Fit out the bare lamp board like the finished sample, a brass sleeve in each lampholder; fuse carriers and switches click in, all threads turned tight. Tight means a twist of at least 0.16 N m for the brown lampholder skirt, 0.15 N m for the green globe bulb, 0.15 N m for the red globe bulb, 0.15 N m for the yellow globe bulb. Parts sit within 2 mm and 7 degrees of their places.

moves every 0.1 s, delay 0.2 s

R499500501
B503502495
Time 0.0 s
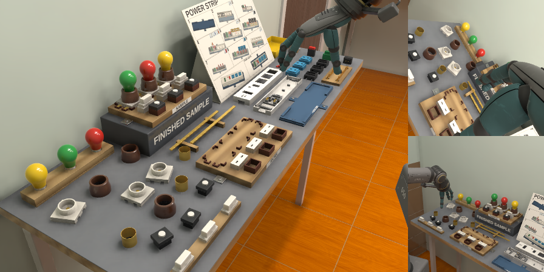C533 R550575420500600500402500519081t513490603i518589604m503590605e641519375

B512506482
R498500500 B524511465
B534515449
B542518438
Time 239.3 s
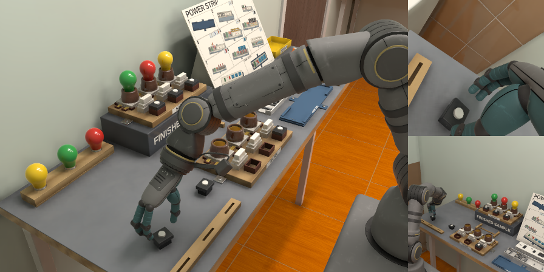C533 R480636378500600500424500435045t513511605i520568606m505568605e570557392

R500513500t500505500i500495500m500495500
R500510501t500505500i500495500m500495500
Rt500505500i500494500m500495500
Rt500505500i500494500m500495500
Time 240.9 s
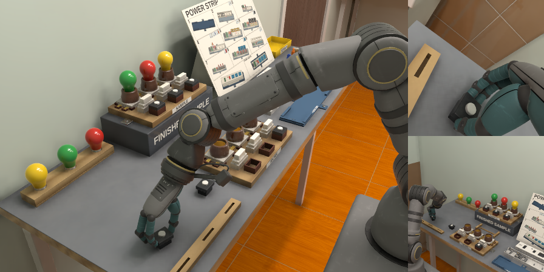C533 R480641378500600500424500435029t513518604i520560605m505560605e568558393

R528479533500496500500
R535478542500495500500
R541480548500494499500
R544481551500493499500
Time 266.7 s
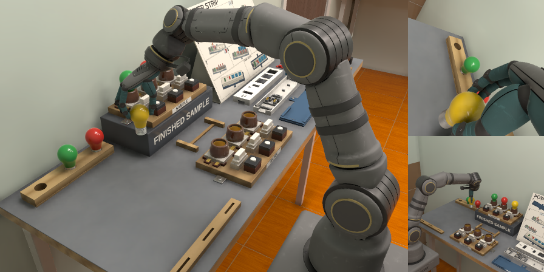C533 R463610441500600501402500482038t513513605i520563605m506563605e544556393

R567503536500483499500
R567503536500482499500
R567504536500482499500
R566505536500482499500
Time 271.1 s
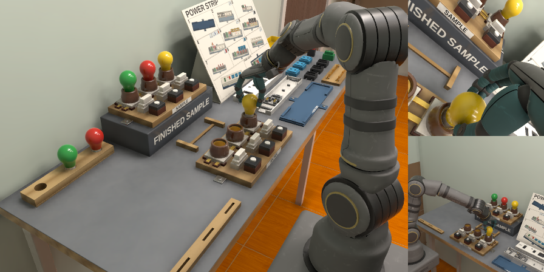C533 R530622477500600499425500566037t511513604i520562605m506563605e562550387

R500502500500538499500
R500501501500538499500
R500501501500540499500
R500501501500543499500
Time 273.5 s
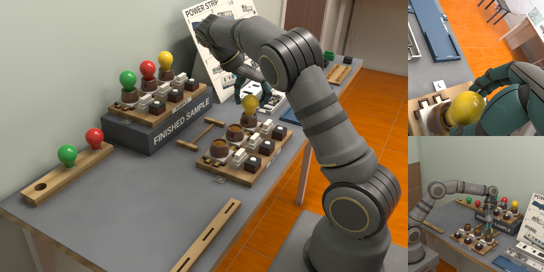C533 R531622477500600500600500499050t513507605i520570605m505570606e537564403

R499499500500432500500
R499499500501431500500
R499499499501432500500
R499499499501433500500
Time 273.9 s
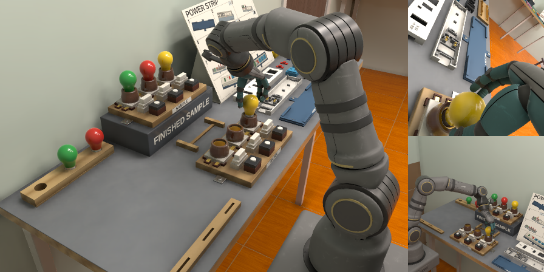C533 R531622477499600499583501556053t513506605i520572605m505572606e548554391

R499499499501438500500
R500499501501445500500
R500499502501450501500
R501498502501453501500
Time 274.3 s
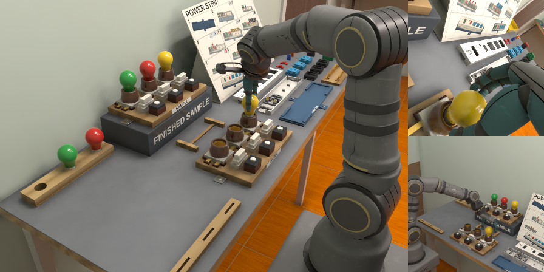C533 R530622476500600499514501599053t513506605i520572605m505572606e561549383

R501498502501454501500
R500498502501452501500
R499499503500445501500
R499499503501438501500
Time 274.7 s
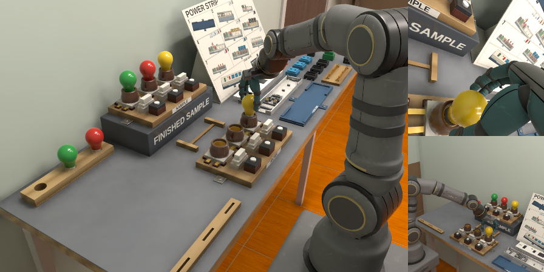C533 R531622476501600499460501592053t513506605i520572605m505572606e564549382

R499498503501433502500
R498498502501431502500
R499499501500431502500
R499500500499431501500
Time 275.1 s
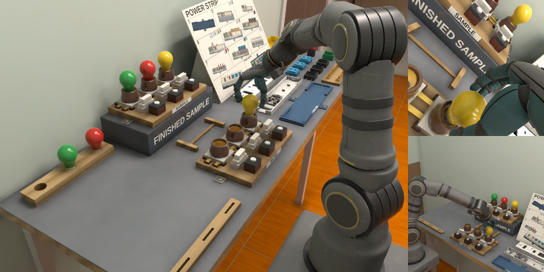C533 R531622476502600500414501551053t513506605i520572605m505572606e560551391

R500501500499431501500
R501501499499434500500t500505500i500496500m500496500
R501501499499445500500t500506500i500495500m500495500
R501501499499459500500i500495500m500495500
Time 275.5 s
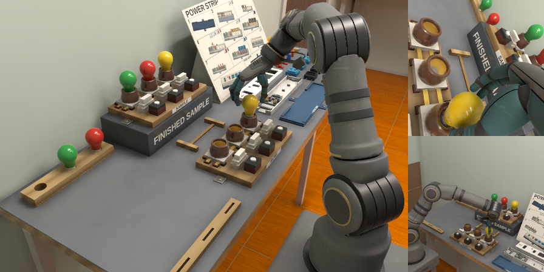C533 R530622476500600501403501477053t513506605i520572605m505572606e555560408

R500501500499476500500t500505500i500495500m500495500
Rt500504500i500495500m500494500
R500500500500496500500t500499500i500495500m500494500
R500500500t499500500i500499500m500499500
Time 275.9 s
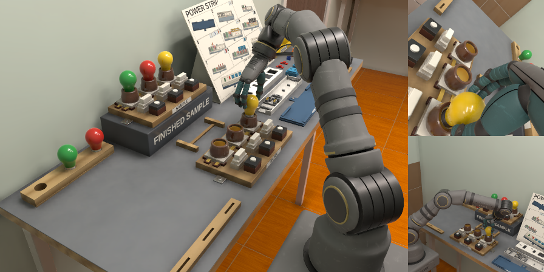C533 R531622476500600500427500432042t513511605i520566605m505567606e554568419

Rt500507499i500498499m500497498
Rt501515498i500495499m500495498
Rt501518497i499493499m500492498
Ri499493499
Rt501517497i499491499m500491498
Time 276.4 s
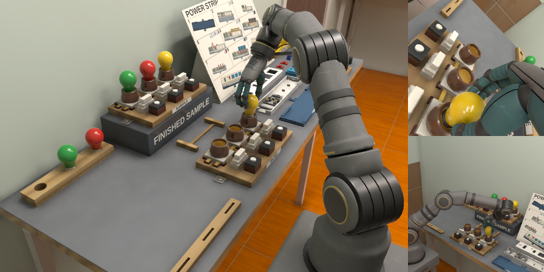C533 R531622476500600500430500429039t513512604i520564605m505564605e553569420

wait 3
R499500500
hold
hold
R499501500500518500500
R499501500500537500500
R500502500500553500500
R500502500500559500500
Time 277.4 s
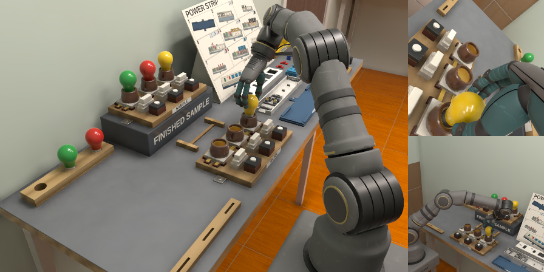C533 R530622476500600500424500435037t513513604i520563605m505563605e553569419

R500502501500560500500
R500502501500561501500
R500502501500561501500
R500502500500560501500
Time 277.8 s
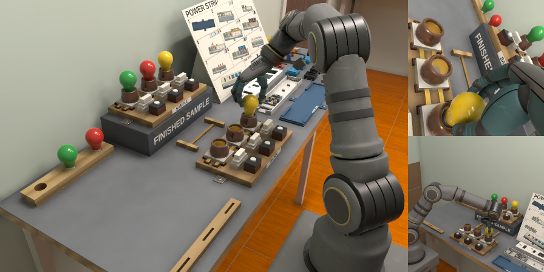C533 R530622476500600500401500485037t513513604i520563605m505563605e556559407

R500502500500558500500
R500502500500554500500
R500502500500549500500
R500502500500544500500
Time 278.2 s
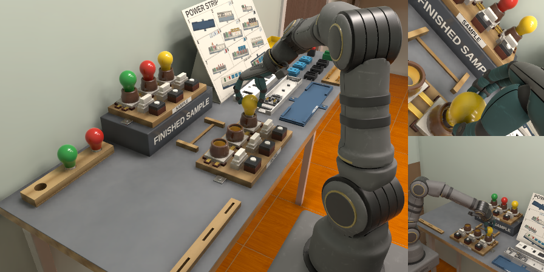C533 R530622476500600500417500556037t512513604i520563605m505563605e560552392

R500502500500540500500
R500502500500538500500
R499502501500537500500t503517497
R499502501500537499500
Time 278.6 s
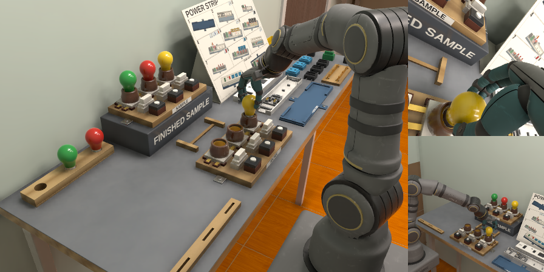C533 R531622476500600500453500588037t512513604i520563605m505564605e563549384

R499502501500540499500
R499502501500543499500
R500502501500548499500
R500502501500553499500
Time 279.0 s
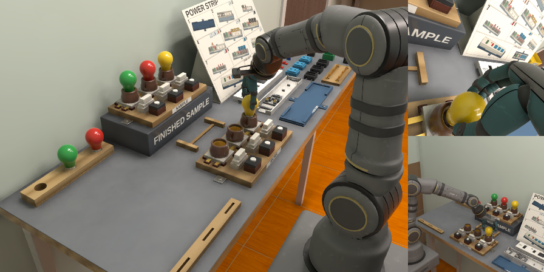C533 R530622476499600499493501600037t512513604i520563605m505564605e563549382

R500502501500558498500t504517497
R500502500500560498500
R499502500500561498500e454518525
R499502500500561499500
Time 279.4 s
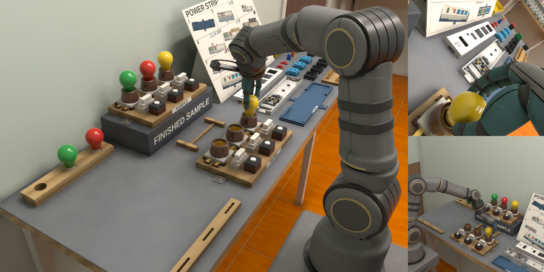C533 R531623477498600499549501587037t513513604i520563605m505564605e557550386

R499502500500561499500
R499502500500560499500
R499502500499554499500
R498502500499546499500t502513498i499493499m500494499
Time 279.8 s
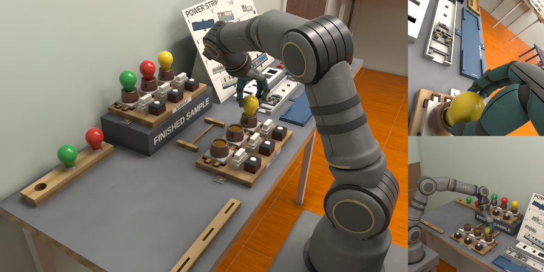C533 R531623477499600500589501546037t514513604i520563605m505563605e543556394

R499502500499533499500t501504500i500498500m500498500
R499502500499521500500t500499500i500501500m500501500
R499501501499511500500t500499500i500501500m500501500
R499501501499504500500t500498500i500502500m500501500
